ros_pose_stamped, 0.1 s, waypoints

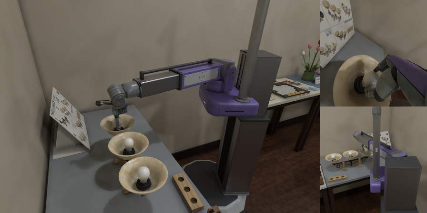R 650 267 193, 0 0 -100, 13 -99 0, 21, tips 15 18 122, 15 74 123, 7 33 70, -8 28 65, -17 31 57. Base. Camera 447 1177 726, -2 -90 -44, -100 2 1
pose: {position: {x: 0.6496, y: 0.2672, z: 0.1933}, orientation: {x: 0.998, y: 0.066, z: 0.001, w: 0.000}}
gripper: {position: 0.0207}
thumb: {thumb_x: 0.0148, thumb_y: 0.0178, thumb_z: 0.1221}
index: {index_x: 0.0148, index_y: 0.0745, index_z: 0.1230}
middle: {middle_x: 0.0070, middle_y: 0.0327, middle_z: 0.0703}
ring: {ring_x: -0.0079, ring_y: 0.0281, ring_z: 0.0648}
little: {little_x: -0.0168, little_y: 0.0308, little_z: 0.0567}
base: {forward: 0.0000, left: 0.0000, turn_left: 0.000}

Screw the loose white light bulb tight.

pose: {position: {x: 0.6497, y: 0.2677, z: 0.1936}, orientation: {x: 0.997, y: 0.079, z: 0.000, w: 0.000}}
gripper: {position: 0.0071}
thumb: {thumb_x: 0.0138, thumb_y: 0.0178, thumb_z: 0.1221}
index: {index_x: 0.0148, index_y: 0.0755, index_z: 0.1230}
middle: {middle_x: 0.0069, middle_y: 0.0324, middle_z: 0.0711}
ring: {ring_x: -0.0079, ring_y: 0.0281, ring_z: 0.0658}
little: {little_x: -0.0160, little_y: 0.0310, little_z: 0.0582}
base: {forward: 0.0001, left: 0.0005, turn_left: 0.000}
